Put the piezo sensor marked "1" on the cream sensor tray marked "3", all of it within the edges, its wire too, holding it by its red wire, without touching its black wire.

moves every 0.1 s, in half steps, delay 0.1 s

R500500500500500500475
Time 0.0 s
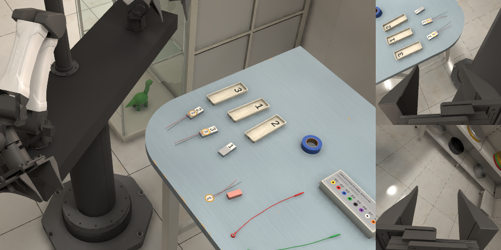C547 R428768439547563439458455421075 L500750599517572433403501476075

R518498500503490503500
R546494499510474509500
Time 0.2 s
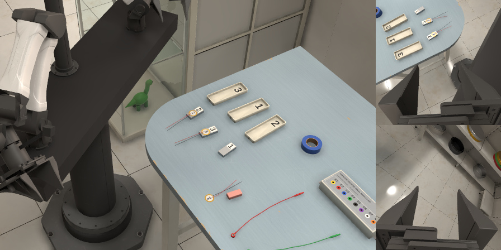C547 R428768439547563439458455421062 L500750599517572433403501476075

R587492505516454518500
R627494513516440527500
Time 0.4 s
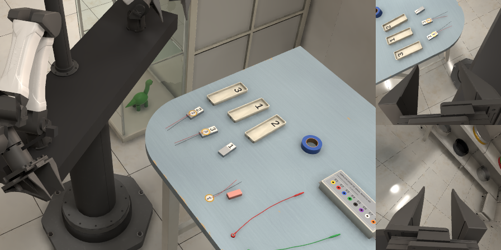C547 R433767439551567445466457416050 L500750599517572433403501476075

R654502526515436531500
R664510536513440530500
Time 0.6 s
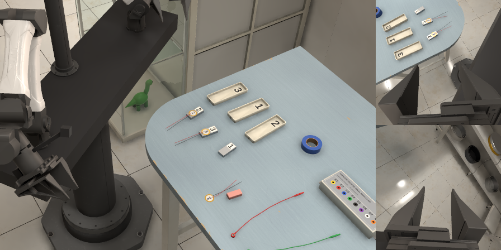C547 R444767440554573458486459410050 L500750599517572433403501476075

R666518547509446529500
R664522555506452526500
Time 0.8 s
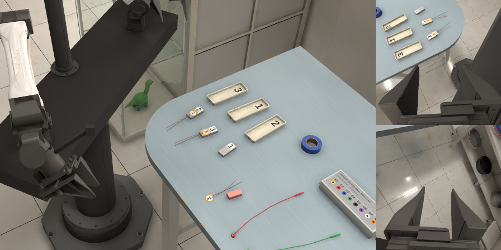C547 R461768444553580473509462408050 L500750599517572433403501476075

R662528563502456525500
R658530568499458522500
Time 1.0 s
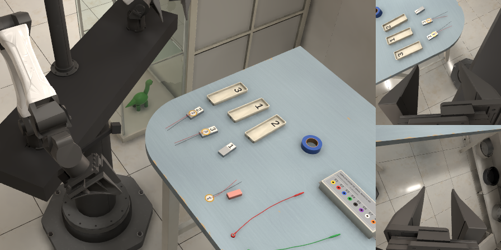C547 R471769447552583479521464409050 L500750599517572433403501476075

R657530572497460522500
R654532577495462521500
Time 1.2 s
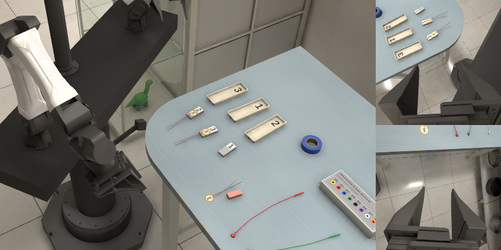C547 R485772453548586485534465413050 L500750599517572433403501476075

R651532581493462519500
R646536585493462519500
